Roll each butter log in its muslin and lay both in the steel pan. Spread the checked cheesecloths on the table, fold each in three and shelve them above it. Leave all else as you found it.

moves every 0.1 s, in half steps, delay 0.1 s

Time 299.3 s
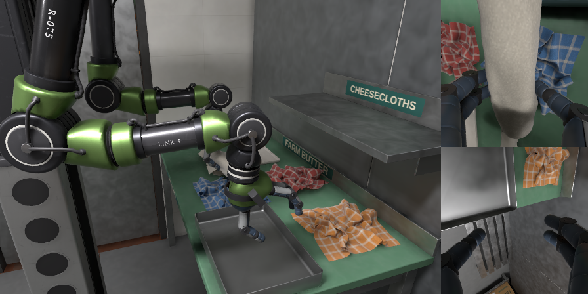C523 R528597381556581519577441526078t500452645i512547647m488547647e425542367 L503611483536593512412538470049t500532645i512464647m488467647e413548474

L520498436
L522498425
L524498423
L524496423
L524496423
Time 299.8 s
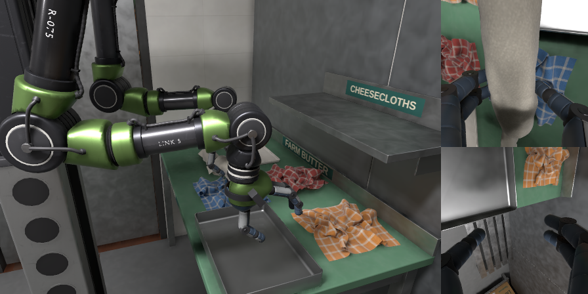C523 R528597381556581519577441526078t500452645i512547647m488547647e425542367 L507611471535593512412538470049t500532645i512464647m488467647e417549476

L524496423
L524496423
L524498423498502500500
L524498423
L524498423
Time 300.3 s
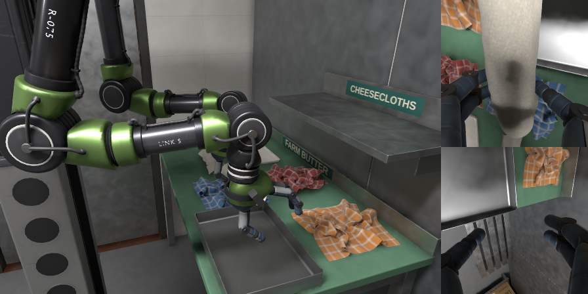C523 R528597381556581519577441526078t500452645i512547647m488547647e425542367 L513611454536593512412538470049t500532645i512464647m488467647e425549475

L524496423
L524494423
L524494425
L522496425
L522498425
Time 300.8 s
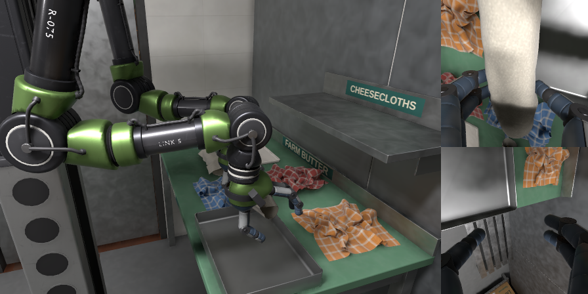C523 R528597381556581519577441526078t500452645i512547647m488547647e425542367 L518610438535593512412537470049t500532645i512464647m488467647e435548471

L524498423
L524496423
L524496425500502500500
L523496427
L519496436
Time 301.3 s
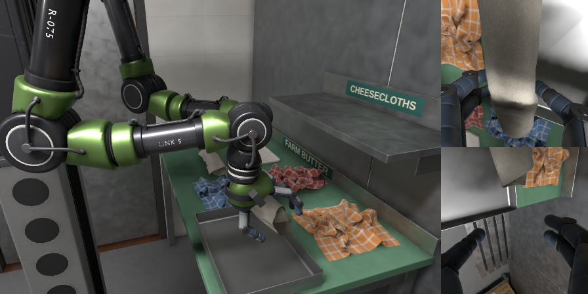C523 R528597381556581519577441526078t500452645i512547647m488547647e425542367 L523610421535593512412537471049t500532645i512464647m488467647e445546463

L514496452
L506498472
hold
hold
L498496500
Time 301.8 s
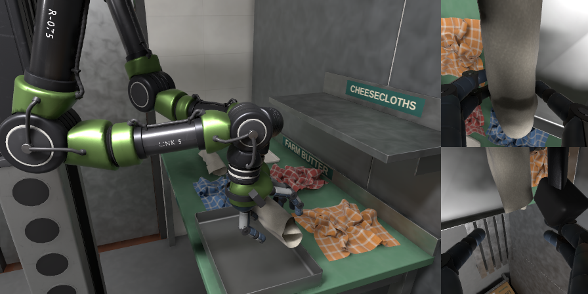C523 R528597381556581519577441526078t500452645i512547647m488547647e425542367 L527611412535593512412537471049t500532645i512465647m488467647e451544458

hold
hold
hold
hold
R496502501 L497502503
R496514501e500516500 L497514503e498518502
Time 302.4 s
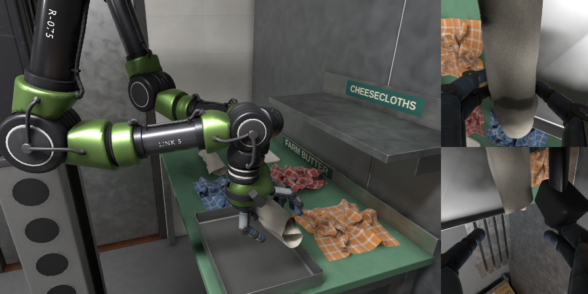C523 R528597381556581519577441526078t500452645i512547647m488547647e425542367 L527610411535593512412537471049t500532645i512465647m488467647e451544458

R496532501e500534500 L497532503e498536502
R498546500e500550500 L496546501e498550500
R498548500e500554500 L498546500e498554500
R498540500e500544500 L498538500e498544500
hold
